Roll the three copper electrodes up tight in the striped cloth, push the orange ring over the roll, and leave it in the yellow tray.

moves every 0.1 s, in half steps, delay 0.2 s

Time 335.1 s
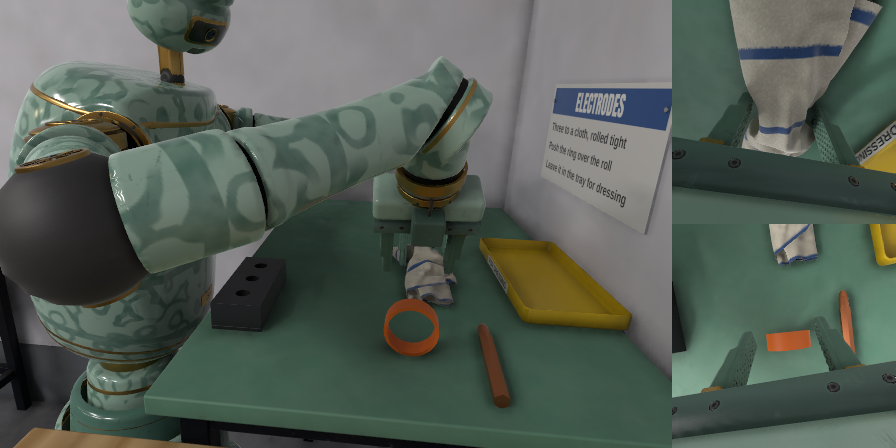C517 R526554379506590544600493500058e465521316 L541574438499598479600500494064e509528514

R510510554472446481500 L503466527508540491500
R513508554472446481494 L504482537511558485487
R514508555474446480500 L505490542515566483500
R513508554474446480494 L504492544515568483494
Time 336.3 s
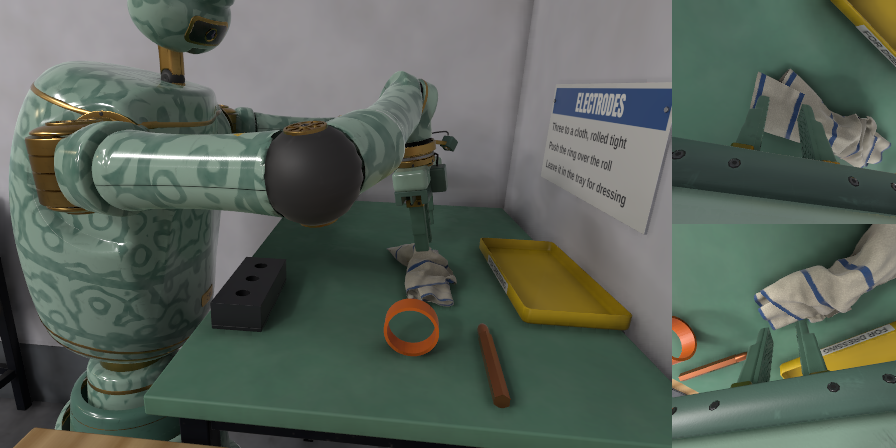C517 R537560416524597496522498598026e495520352 L545563463519598496513493401026e505530528

R498498499 L503496523509538492500
L500498507504512498500
hold
hold
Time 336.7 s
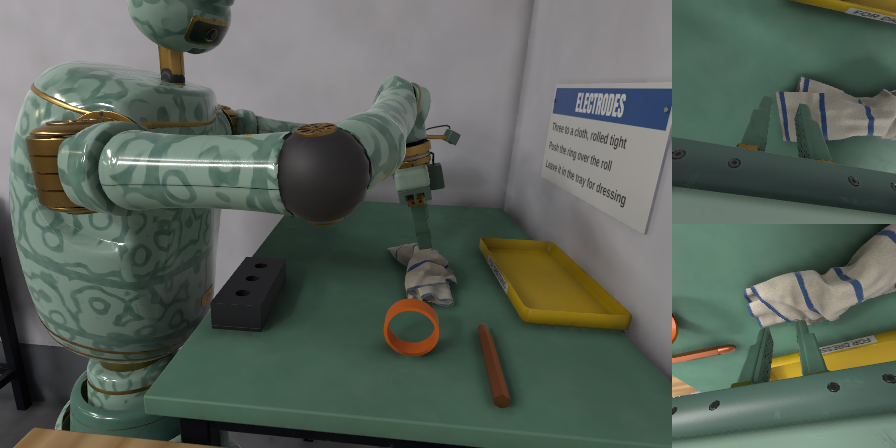C517 R537560417525597495518500598026e496520354 L546562469525597496482500402026e503534532

hold
R521512508501500505511 L501522494500492500497
R544526516504500514523 L504546489500484500495
R553532519503500518500 L507556488500480500500
R552530518503500515507 L505552487500482500500
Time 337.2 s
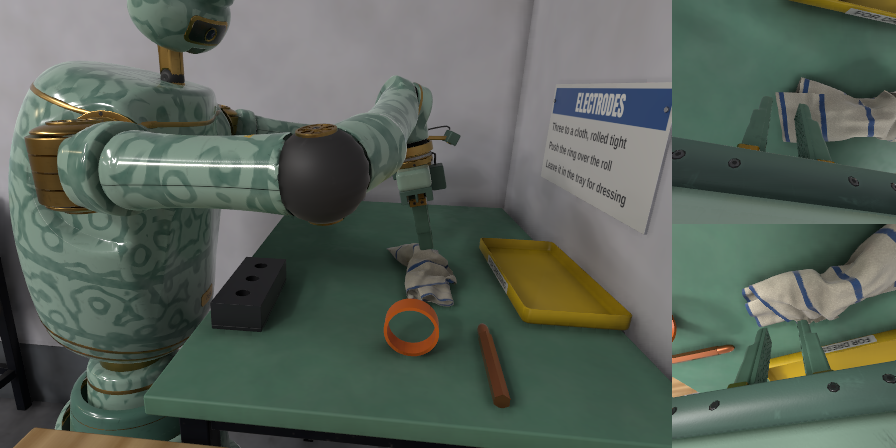C517 R540562418522597496518500598048e498523358 L546566467525597497487500401021e504537531

R542530515502500513500 L502540489498488499500
R532532512504500509500 L501528494498492499500
R518536508502500504500 L499520497
R505538503 L498514499501498498500
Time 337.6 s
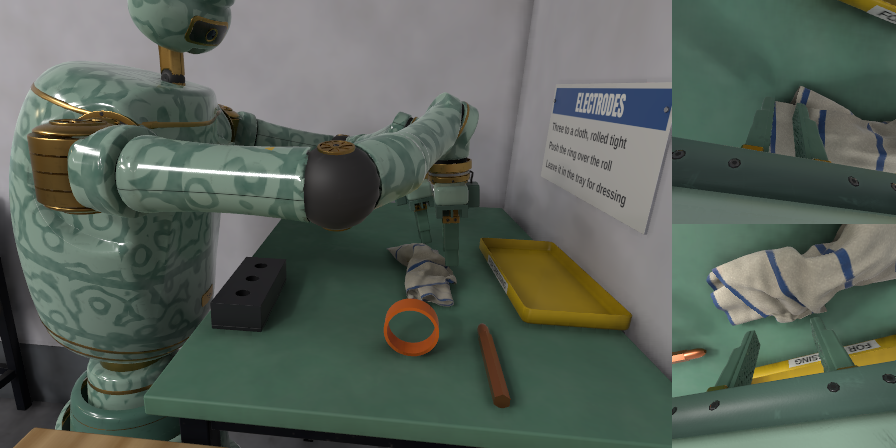C517 R551569421510600498518500598056e500527369 L547576465525597499498500400021e504542528

R500538500 L498510499
R498534499 L498508499500500500500
R498520499
R500506500 L500504500500500500497
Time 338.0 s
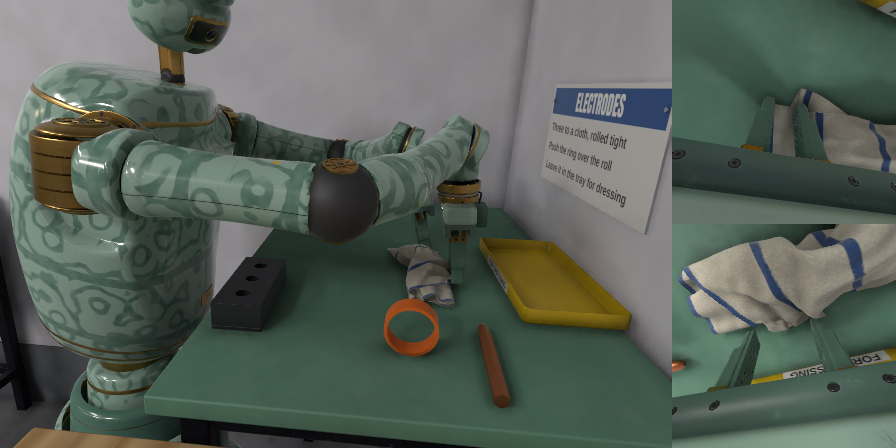C517 R553578422509600499518500598056e500533369 L547580465526597500500500400021e503544528

hold
L499504502
hold
hold
